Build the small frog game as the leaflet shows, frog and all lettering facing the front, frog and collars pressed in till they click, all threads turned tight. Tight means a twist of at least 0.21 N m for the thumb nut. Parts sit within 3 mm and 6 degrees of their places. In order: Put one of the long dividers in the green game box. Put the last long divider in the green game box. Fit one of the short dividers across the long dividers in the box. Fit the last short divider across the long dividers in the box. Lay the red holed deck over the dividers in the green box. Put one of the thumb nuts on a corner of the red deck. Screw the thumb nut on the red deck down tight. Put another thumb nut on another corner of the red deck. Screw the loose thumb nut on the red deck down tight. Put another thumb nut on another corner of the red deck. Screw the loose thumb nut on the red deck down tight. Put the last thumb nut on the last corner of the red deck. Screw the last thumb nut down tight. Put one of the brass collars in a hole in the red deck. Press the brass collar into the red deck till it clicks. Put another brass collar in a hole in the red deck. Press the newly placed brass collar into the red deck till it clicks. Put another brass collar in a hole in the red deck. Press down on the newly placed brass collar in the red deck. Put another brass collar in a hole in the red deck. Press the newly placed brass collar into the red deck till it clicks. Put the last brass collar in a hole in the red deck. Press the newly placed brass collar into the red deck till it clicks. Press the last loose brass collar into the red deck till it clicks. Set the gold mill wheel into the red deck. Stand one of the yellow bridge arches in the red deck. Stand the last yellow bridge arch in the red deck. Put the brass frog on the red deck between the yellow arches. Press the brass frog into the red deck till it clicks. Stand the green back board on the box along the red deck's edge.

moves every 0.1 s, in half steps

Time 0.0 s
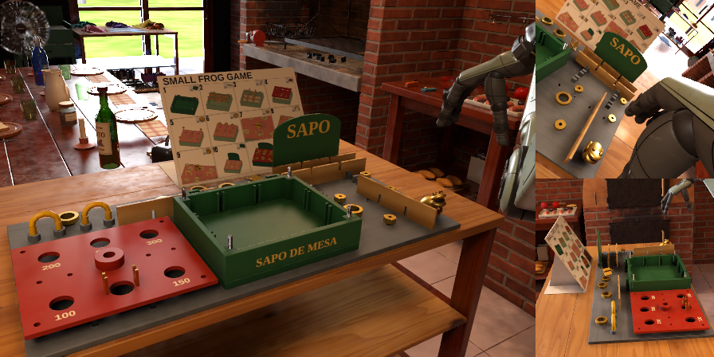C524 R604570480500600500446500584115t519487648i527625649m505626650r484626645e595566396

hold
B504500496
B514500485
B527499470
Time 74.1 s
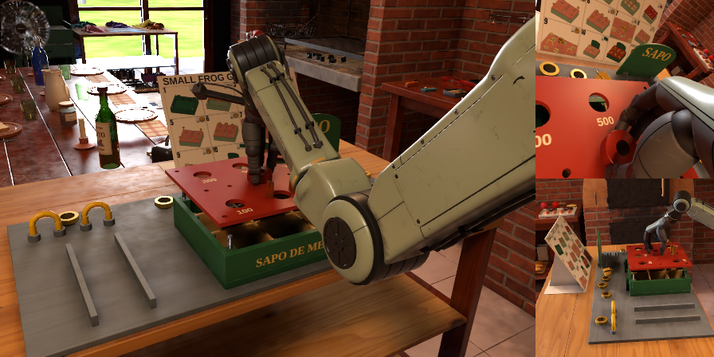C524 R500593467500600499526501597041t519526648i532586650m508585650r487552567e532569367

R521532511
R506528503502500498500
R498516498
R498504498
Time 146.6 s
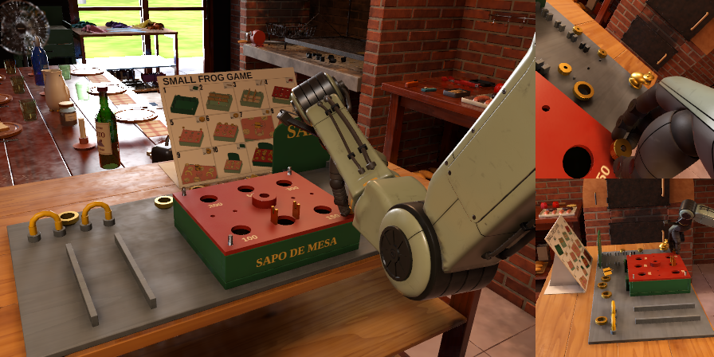C524 R543605460500600501582499557016t513538648i532573649m508575649r487551568e546567359

R502498500498528500500
R502498500498524500500
R500498502500514500500t516528490i497486495m499489495
hold
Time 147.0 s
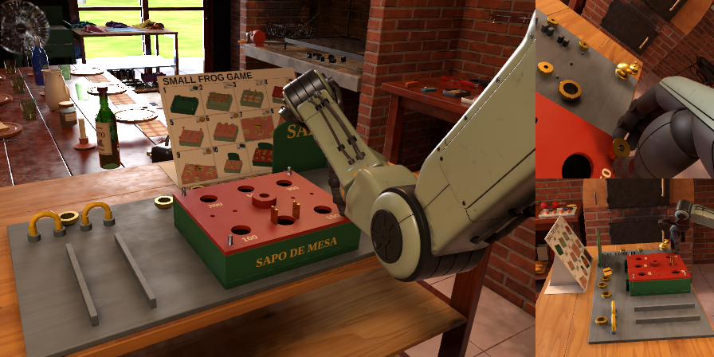C524 R544605460500600500590499543016t514538648i530574650m508572649r487552567e545565362

hold
R498500504500498500500t513521493i498489496m500493497
Rt505507499i499496499m500498499
R498498504500496502500t500499500i500501500m500501500
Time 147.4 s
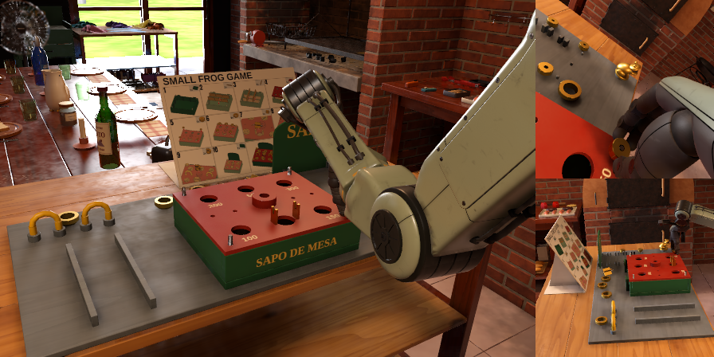C524 R544605460501600501590499544017t514538648i531575650m508573649r487552567e545565362

R498500504500490502500
R498500502500464500500t501500500i500501500
R498500500500434500500t502500500i500501500m500501500
R498500500500424500500t501498500i500503500m500503500
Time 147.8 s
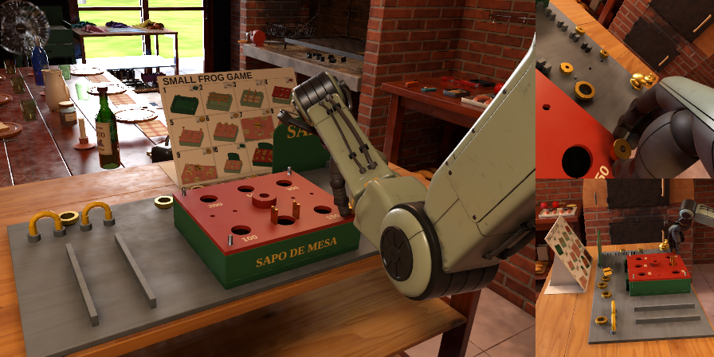C524 R543605460500600500580500561021t513535648i531576650m508574649r487552567e548569357

R500500500500426500500t502495500i500505500m500506500r500499504
R500500500500430502500t505495500i500504500m501506500r500498506
R500502500502432502500t505498500i500502500m501503501r500499506
R500500500502446500500r500499507
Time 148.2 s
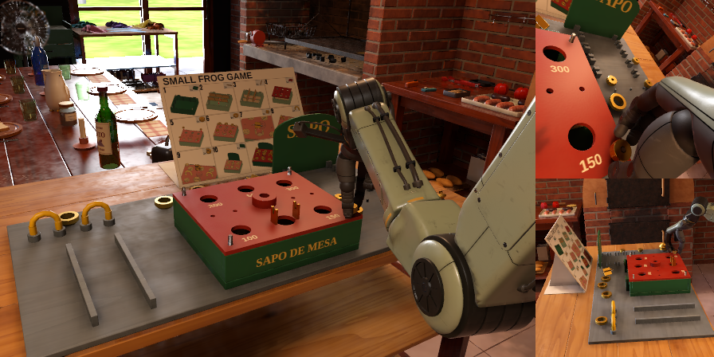C524 R543605460501600500529500596031t518531648i531581650m508581649r487550573e555573349

R502500498502474500500r500499506
Rr500499505
R498502500500500502500
R498500500
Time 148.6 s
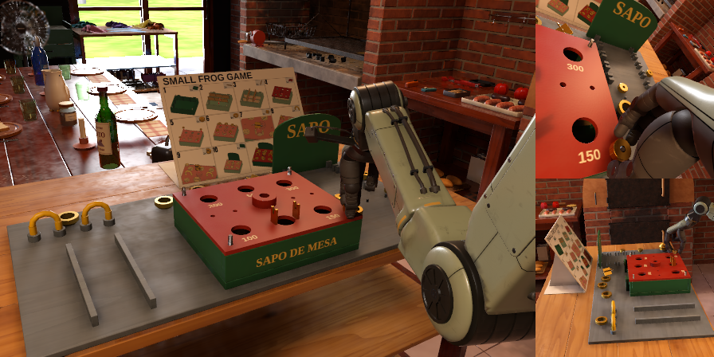C524 R543605460501600501517499599031t519531648i531581650m509581650r487549579e556574348

hold
Rt501502500i500497500m500497500
R500500500500502500500t501504500i500495500m500495500
R498500502500504500500i500495500m500495500
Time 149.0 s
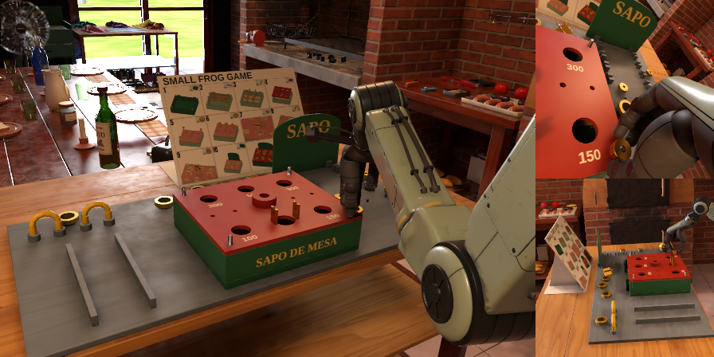C524 R543605460500600501518499598026t519533648i531578650m509578650r487549579e556574348

R498500502500504500500t500503501i500495500m500495500
R500500500500504500500t500498500i500495500m500498500
R500500500500504500500i500495500m500500499
R500500500500504500500t501505499i500498499m499497499
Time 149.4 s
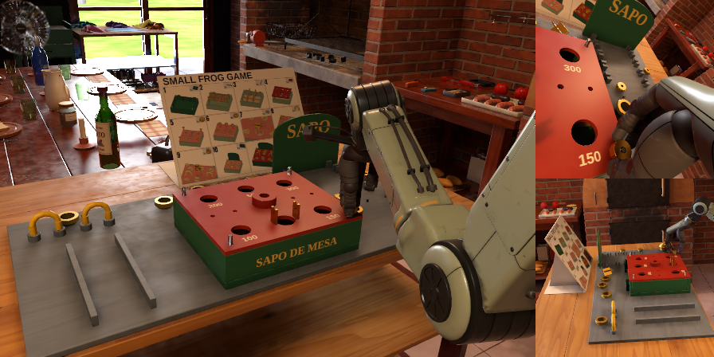C524 R543605460500600501521499598023t519532649i531573650m509576650r487549579e556573348

R500500498498504500500t502517496i499493497m499492497r500500498
R500500498500512500500t502525493i498490496m499488496r500500496
R500500500500530500500t502522493i498489496
R500500500500542500500r500500497
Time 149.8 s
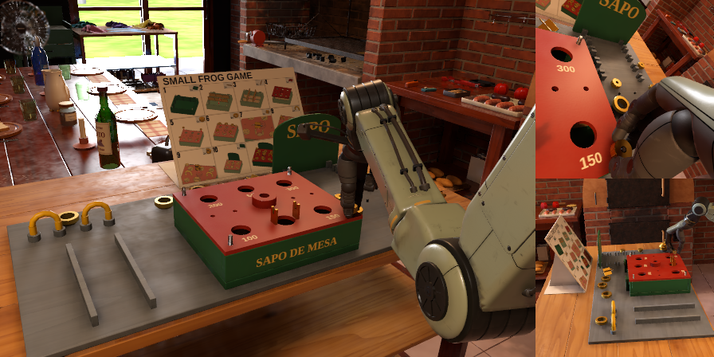C524 R543605460500600500532500595018t518536648i531572649m508575650r487549576e554573349

R500500500500544500500t504521494m500488495r500500497
R502500498500540500500t505523493m499486494r500500497
R502500498500538500500t507525492i498489496m499484493r500501497
R502500498498536498500t508528490i497488496m499483492r500501497
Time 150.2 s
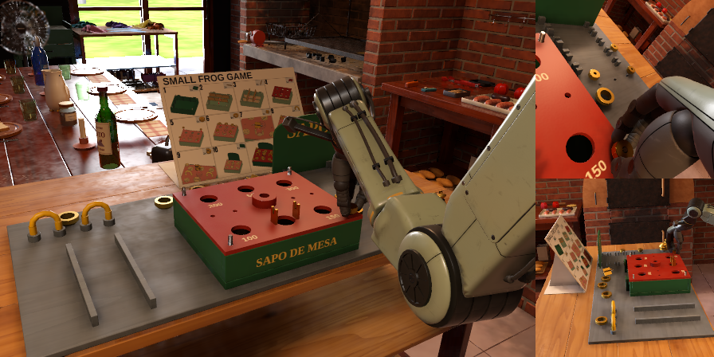C524 R543605460499600501560499580017t516537648i531570649m508576650r487549572e551571353

R504498499498534498500t508529490m499482492r500501497
R504498497500532500500t509529490r500501497
R504500497500530500500
R505500495498530500500t512529489m500481491r500501498
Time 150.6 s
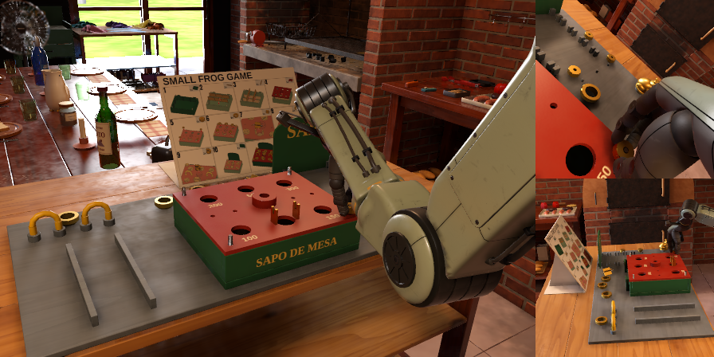C524 R543605461500600501577499564016t513537648i531569649m507576650r487551569e547568357

R505498495498530500500
R502500496498528500500t514530489r500501499
R501500496498526500500
R502500496498520500500
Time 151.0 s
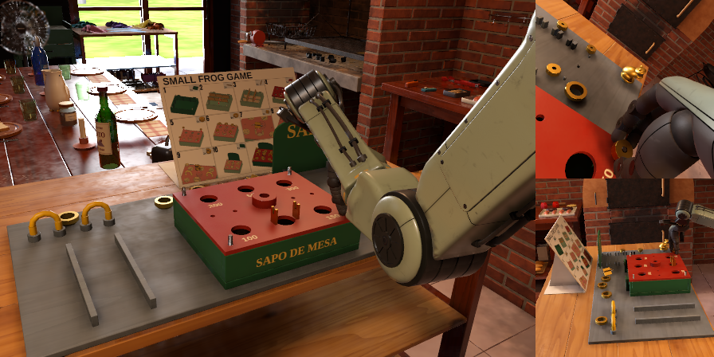C524 R543605461500600501587499549016t513537648i531570649m508575650r487551567e545565362

R502500496t516530490i497487495
hold
Rt517530489
R502500496
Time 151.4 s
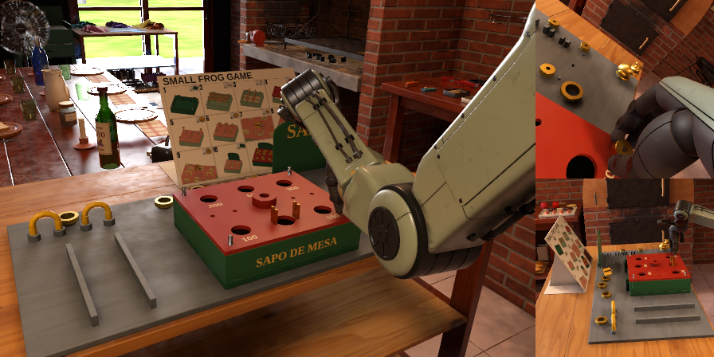C524 R543605461500600501590499543016t521538648i532570649m508575650r487552567e544564363

Rt504517495i498493498m500489496
R502500496500500500500t499502500i500499500m500499500
R502500496500498500500t499500500i500501500m500501500
R502500496498496502500t499500500
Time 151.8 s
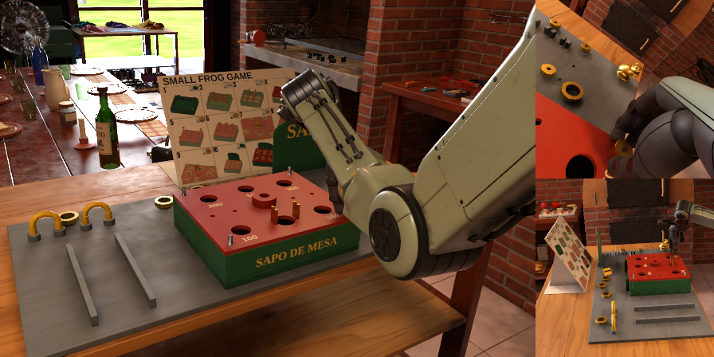C524 R543605461501600501590499544020t520536649i532572650m508577651r487552567e544565363

R502500496498482502500t500500499i499501499m500500499
R502502498500452500500t500499499m500500499
R500500498500428500500t500496500i500504500m500504500
R501498496500422500500t499495500i499509501m500506500r500498505
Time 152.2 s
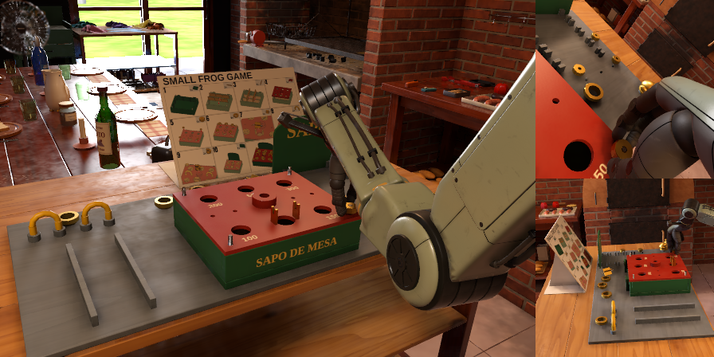C524 R543605460500600500566500575026t520533648i532575649m508580650r487552567e548569356

R502500498502426500500i499509500m500504500r500499506
R500502500502428500500t500499500i499504500m501500500r500499506
R498500502500432502500t500501500m500498500r500499506
R500498500502454502500r500499506
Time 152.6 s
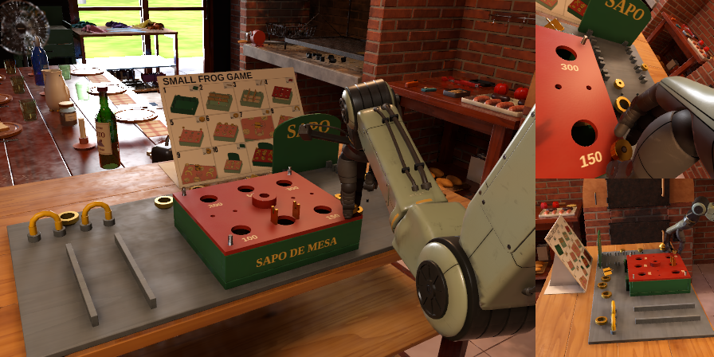C524 R543605460501600500521500598031t519531648i531581650m508581650r487549576e555573349

Rr500499505
hold
hold
hold
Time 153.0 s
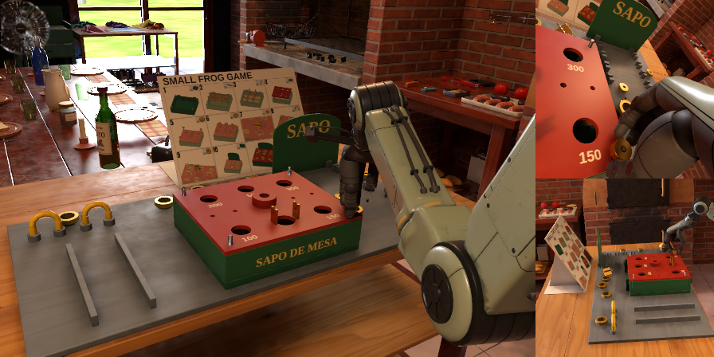C524 R543605460500600501517499598031t520531648i531581650m508580650r487549580e556574348

R500500502
Rt500502500i500498500m500497500
R500500500500502500500t500504500i500496500m500495500
R500500498t500504500m500495500
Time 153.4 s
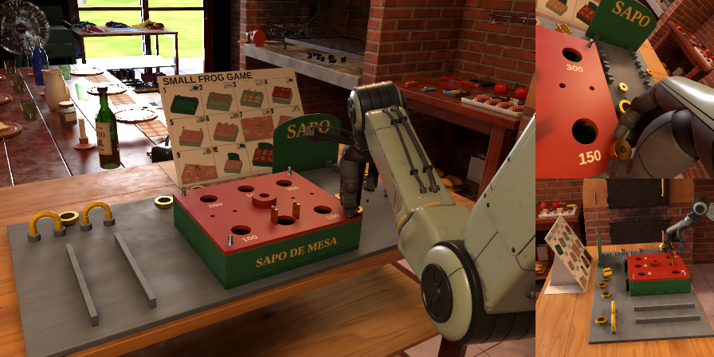C524 R543605460500600501518499598025t520533649i531578650m508577650r487549580e556574348

R500500500500504500500t500504500i500496500m500495500
Rt500499500i500496500m500499500
R500500500498504500500i500496500
R500500500498504500500i500496500
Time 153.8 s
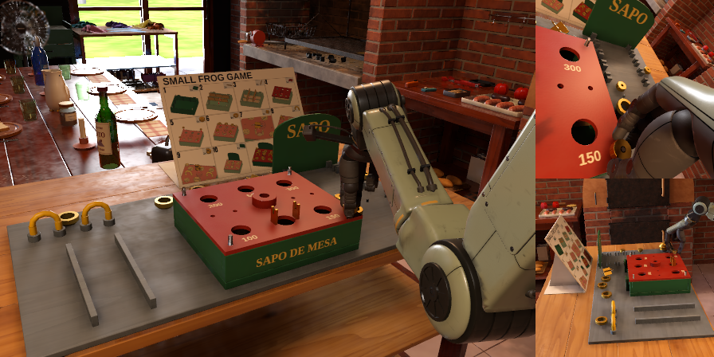C524 R543605460500600500521500598023t519533649i531574650m508576650r487549580e556573349

R500500500500504500500t500504499i500499500m500497499
R500500498500512500500t501516496i499494498m500492497r500500497
R500500498500528500500t502524493i498491496m500489495r500500496
R500500500500540500500m499489495
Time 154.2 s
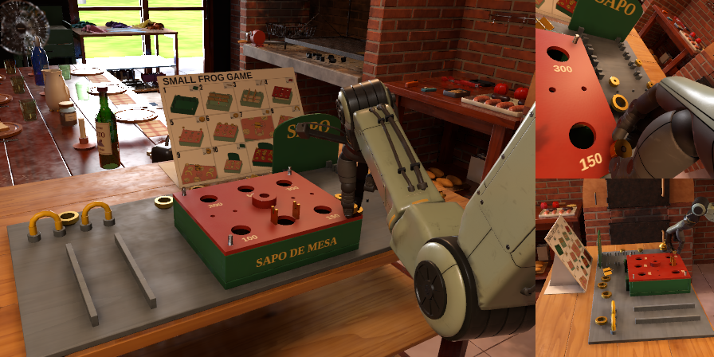C524 R543605460500600500536500593019t518536648i531573649m509575650r487549577e554573349

R500500500500544498500t504521494i498491497m499488495r500500497
R502498500500542498500t506522493i498491497m499487495r500500497
R502498498500538500500t507525492i498489497m499485494r500500497
R504498499500536500500t507528490i498488496m499484493r500501497
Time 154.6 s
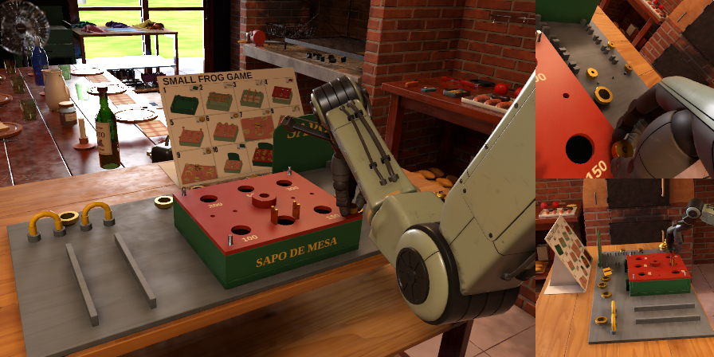C524 R543605460500600501560500580018t516537648i531572649m508575650r487549573e551571353

R504498499500534500500t508529490m499482493r500501497
R504498499498532500500r500501497
R504498497498530500500t510529490m500482492r500501497
R502500498500530500500
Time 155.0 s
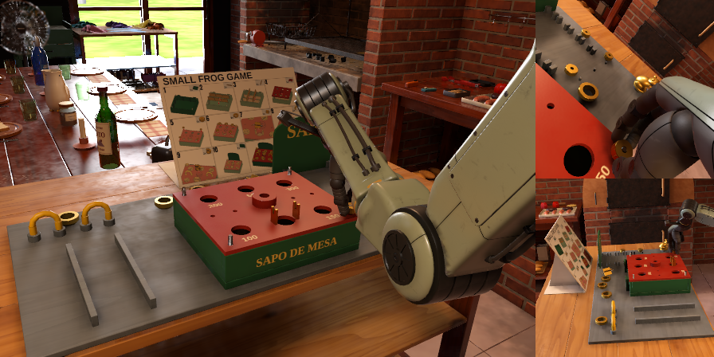C524 R543605460500600501579500562017t514537648i531571649m508575650r487550569e548568357

R502500496500528500500t512529490r500501498
R502500496498528500500t514530490i497489496
R502500498498526500500
R500500498498520500500t515530489
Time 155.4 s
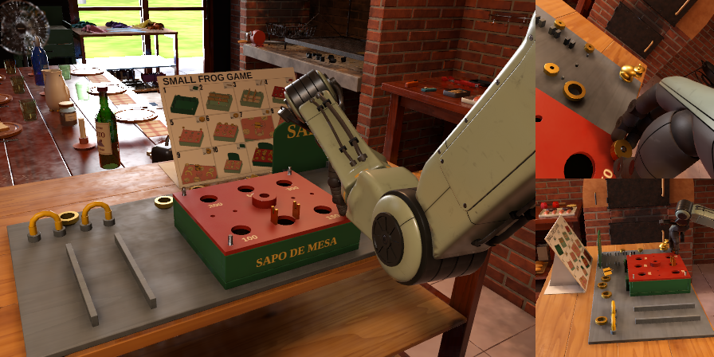C524 R543605460500600501588500547016t513537648i532571649m509574650r487551568e545565362

R500500498498512500500
Rt517529489i496487495r500501500
R502500498500502500500
hold
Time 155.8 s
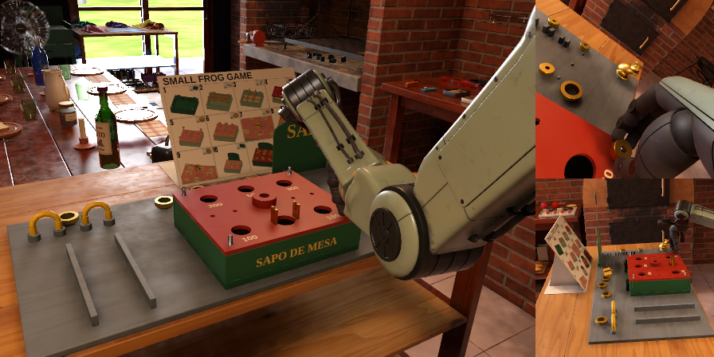C524 R543605460500600501590499543017t513537648i531572649m509574650r487552567e545565363

R500498498t511518495i498492497m499489495
Rt502503499i500498499m500498499
R500496500t499500500i500499500m500501501
Rt499500500i500499500m500502501
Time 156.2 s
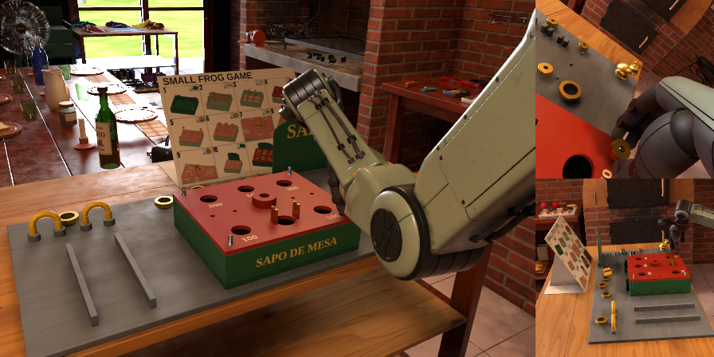C524 R544605460500600500590500543020t512535648i532574650m509575651r487552567e545565363

R498496502t500500499i500499500m500502500
R498496500t501500499i500500499
Rt501496500i500503499m500504499
Rt504492501i499508499m500508499r500498505
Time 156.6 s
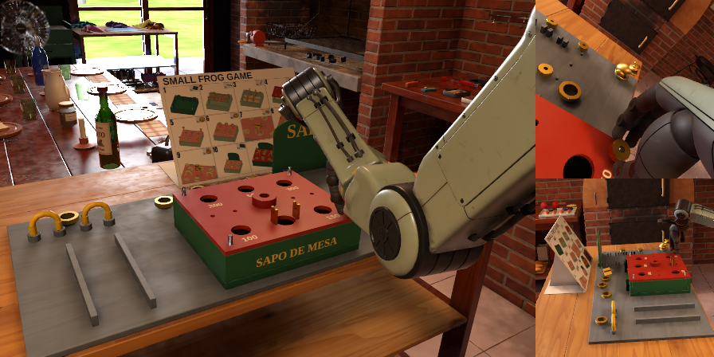C524 R543604460500600500590500543025t513533647i532576649m509579650r487552568e544564363

Rt505493501i499511500r500499506
Rt505497501i499506501m500504500r500499506
Rr500499506
Rr500498505
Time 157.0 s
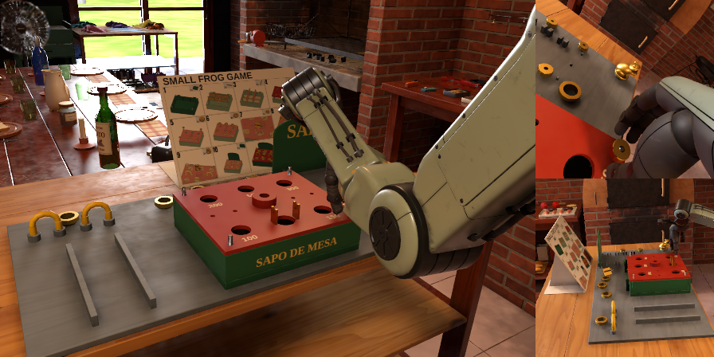C524 R543604460500600500590500543037t518528649i531584650m509584650r487550576e544564363

Rr500498504
hold
Rt501500500
Rr500500501
R500494500t501499500i500501500m499501500
R500474500t500499500
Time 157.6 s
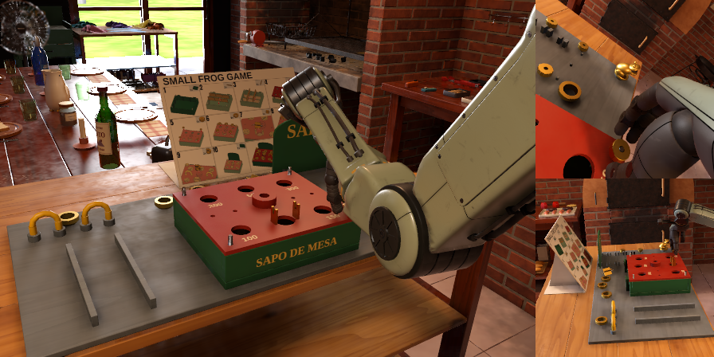C524 R543604460500600500590500543037t519528649i531584650m508584650r487548580e544564363

R500458500
R500456500
R500468500
R500484500
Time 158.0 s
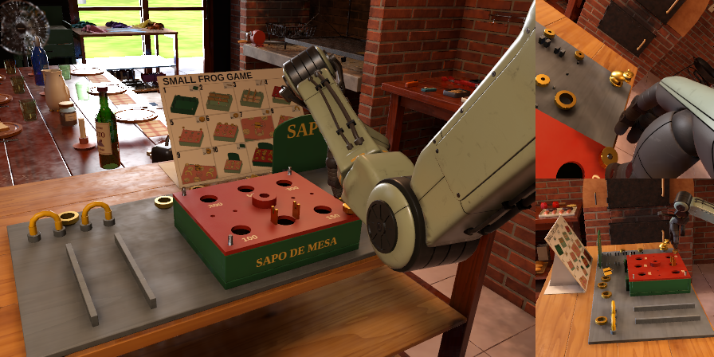C524 R543595460500600501590500543039t519527649i531585650m508585650r487548580e544563365

hold
hold
hold
B504500500
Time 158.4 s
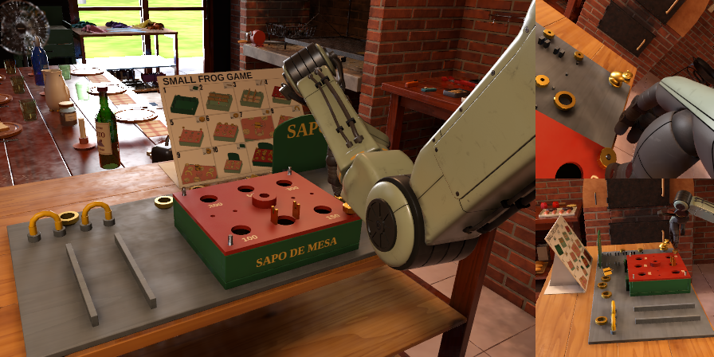C524 R543595460500600500590500543039t519527649i531585650m508585650r487548580e544563365

B514500500
B526500500
B537500500
B546500500
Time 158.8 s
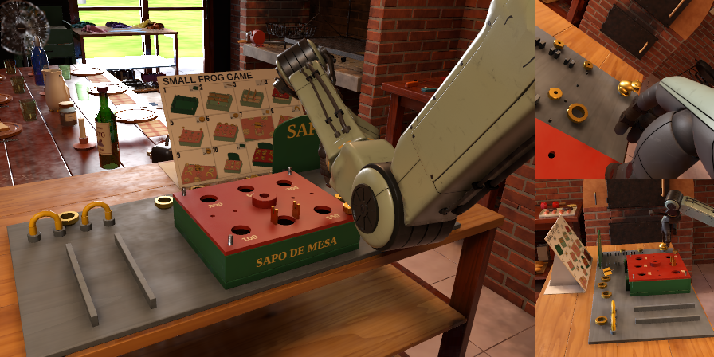C524 R540595472500600501590500543039t519527649i531585650m508585650r487548580e541563375

R499504506 B551500500
B554500500
B553500500
B550500500
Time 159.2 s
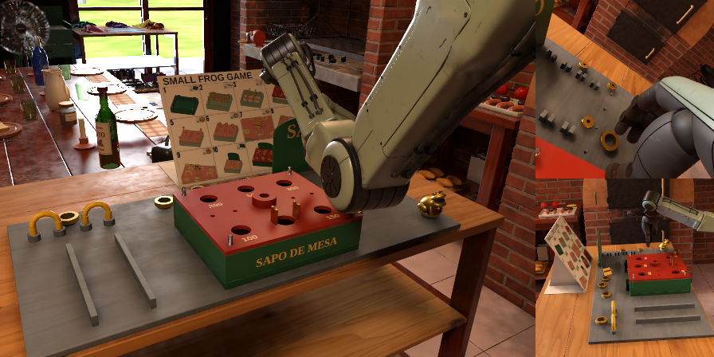C524 R533595495500600500590500543039t519527649i531585650m508585650r487548580e534563398

B543500500
B534500500
B523500500
B511500500
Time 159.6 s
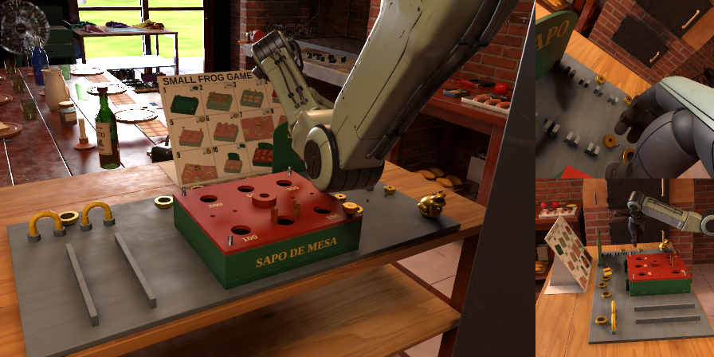C524 R529596509500600500590500543039t519527649i531585650m508585650r487548580e530563412

hold
hold
hold
hold
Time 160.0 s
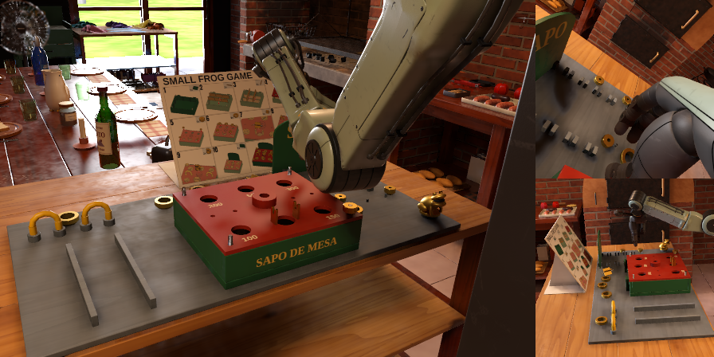C524 R529595508500600500590500543039t519527649i531585650m508585650r487548580e530563413

hold
hold
hold
R512510500500492500500
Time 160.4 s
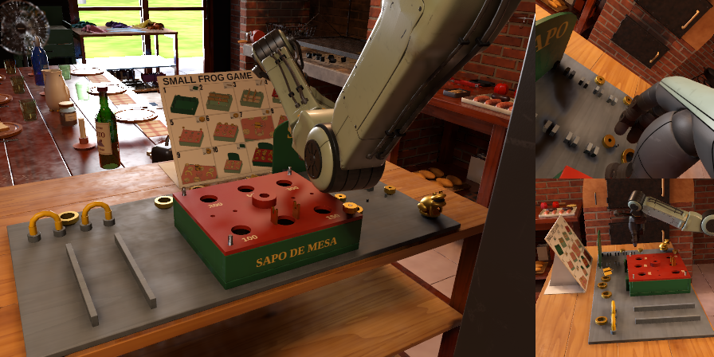C524 R529595508500600500590500543039t519527649i531585650m508585650r487548580e530563413

R526524505500482500500
R539538509500474500500
R549546512500468500500
R551552511500464500500
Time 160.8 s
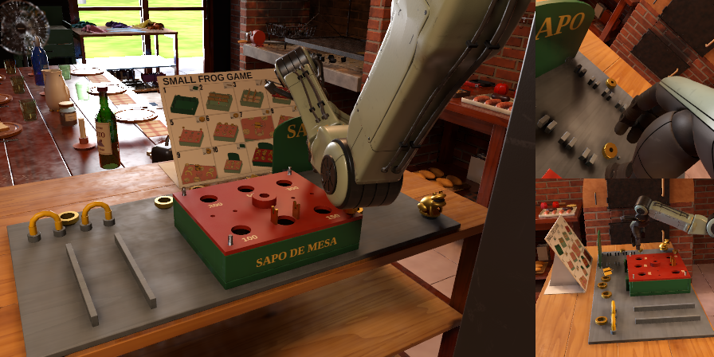C524 R539604510500600499579500562039t519527649i531585650m508585650r487548580e535567408

R551550509502464500500
R543544508502470500500
R533540506502478500500
R518538504502488500500
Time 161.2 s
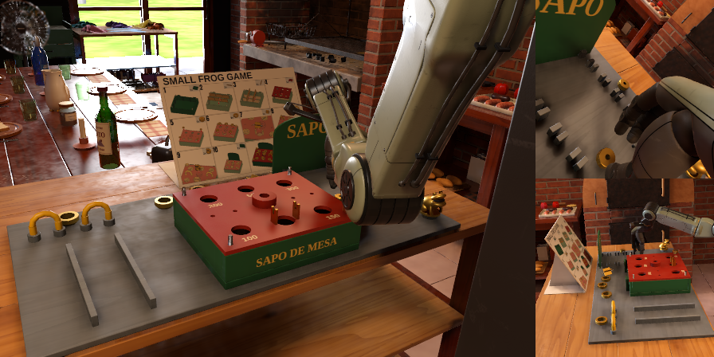C524 R547614512500600499564500576039t519527649i531585650m508585650r487548580e542571402

R506534501
R500520500
hold
hold
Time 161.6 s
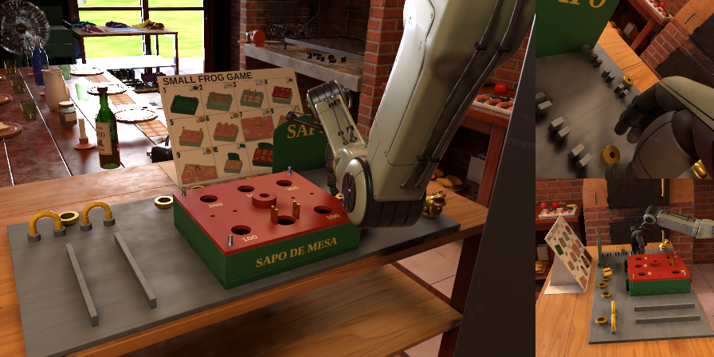C524 R547618512500600500564500577039t519527649i531585650m508585650r487548580e542571401

R500512500t500502500i500498500m500499500
R500524500t500505500i500495500m500495500
R500528500t500505500i500495500
R500524500t500505500i500495500m500495500
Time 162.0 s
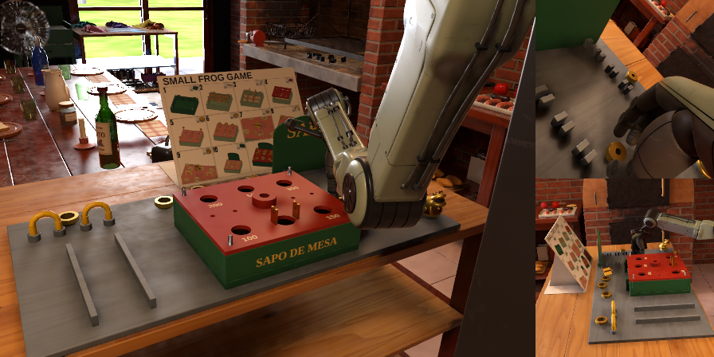C524 R547623512500600500564500577029t520532649i531580650m508581650r487548580e542571401

R500518500t500504500i500495500m500495500
R500512498t500504500i500495500m500495500
Rt500499500i500495500m500495500
R500502500i499499500m500495500
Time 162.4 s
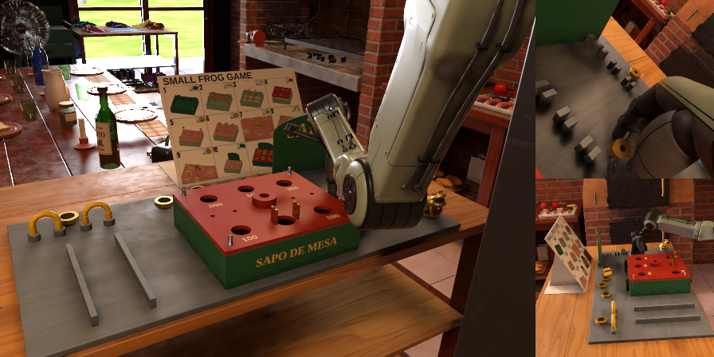C524 R547625512500600500564500577023t520533649i531575650m508575650r487548580e542572400

Rt500503499i499498499m500500499
Rt501509498i499496499m500499499r500500498
Rt501511498m500498499r500500496
Ri499495499
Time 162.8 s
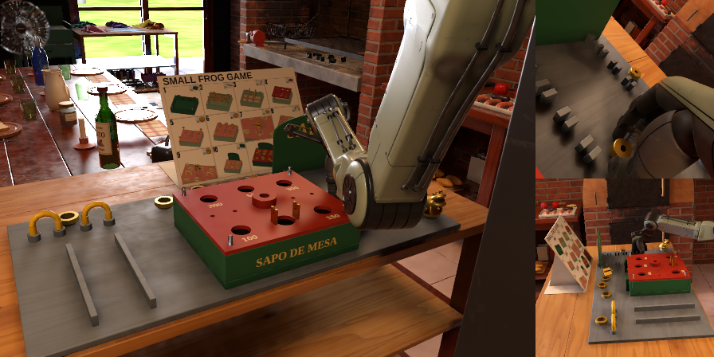C524 R547625512500600500564500577020t519536648i531575650m508575650r487548577e542572400

R500496500m500496498r500500496
R500476500i499494498r500500497
R496454499500498502500r500500497
R476440497500494502500m500497499r500501497
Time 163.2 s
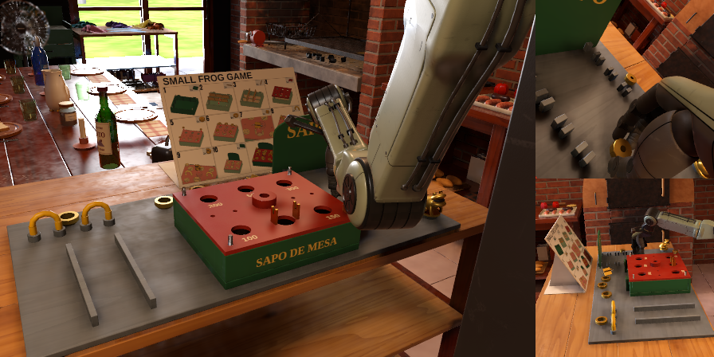C524 R546618512500600500563500578020t519535649i531574650m508574649r487548573e542572401

R454434494500488500500
R433436491500482498500t501511497m500496499r500501497
R419444490498478500500t501512497i499494498m500495498r500501497
R415448489498478500500i499493498
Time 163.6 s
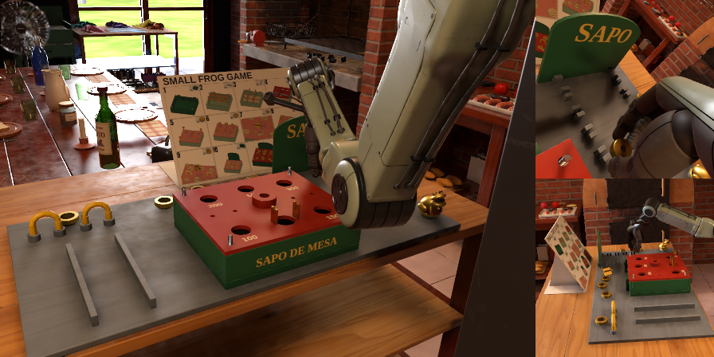C524 R531604510500600501552499586019t519536648i531574650m508574649r487550569e539571401

R416450491500478500500r500501498
R426456493500478502500t502512497r500502499
R440466492498482502500
R466492496
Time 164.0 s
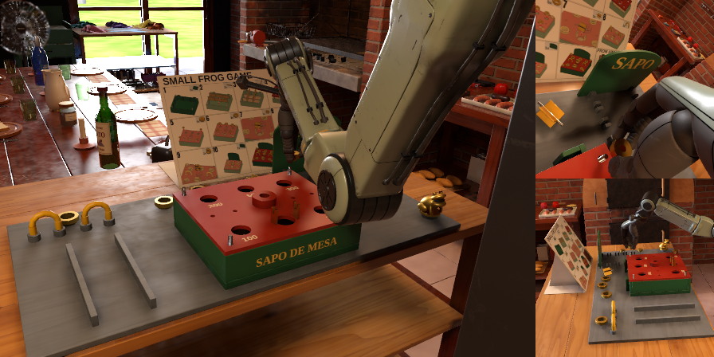C524 R516596508500600501539499592019t519536648i531574650m508574649r487552568e534570402

R488518498
R498518500
R500506500
hold
hold
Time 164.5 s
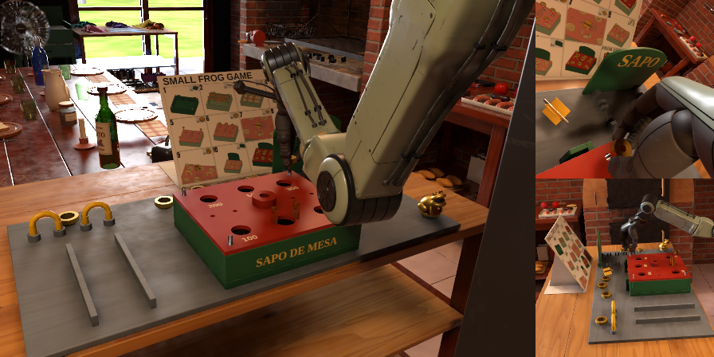C524 R515599508500600500539500592019t519536648i531574650m508574649r487552568e534570401

R500504500
R500510500
R500514500
R500516500
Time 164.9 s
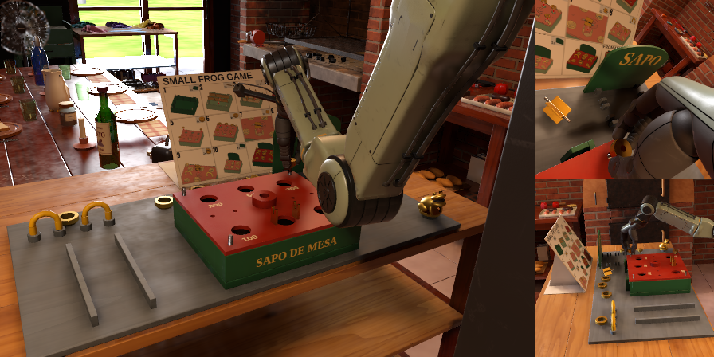C524 R515601508500600500539500592019t519536648i531574650m508574649r487552568e534571401

R500514498t502510498i499494499m500496499
R500512498t502508498i499495499m500497499
R500510500
hold
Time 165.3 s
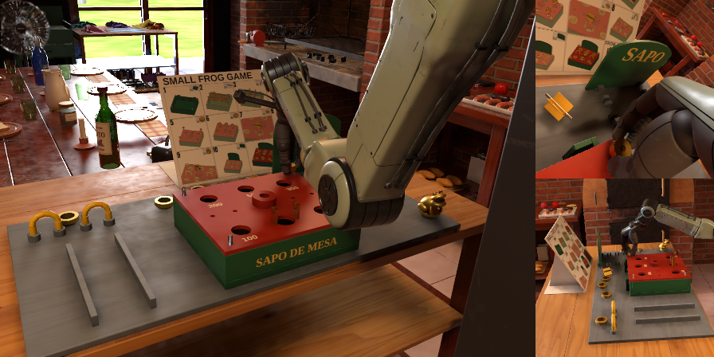C524 R515604508500600500539500592020t519536649i531575650m508575649r487552568e534571400

R500502500
hold
hold
R500500500500530500500
R500502500500560500500
